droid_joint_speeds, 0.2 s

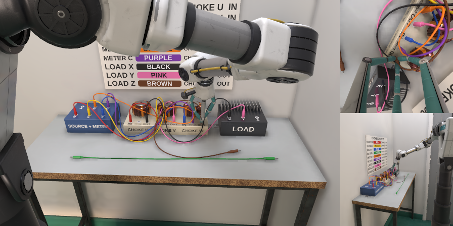R joints 10 74 -37 105 54 -55 44, 502 -526 67, 32 -5 -95, 92 -20 32, 6, tips 0 -9 198, 6 7 199, -6 8 199. Torso joints 541. Base. Camera -383 -293 616, 86 -10 -50, -14 -99 -3

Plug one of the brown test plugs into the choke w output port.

[-0.01, 0.06, 0.02, 0.07, 0.03, -0.02, 0.03, 0.95, 0.000, -0.088, 0.023, 0.103, 0.058, 0.035, -0.105, 0.058, 0.035, 0.000, 0.000, 0.000, 0.00]
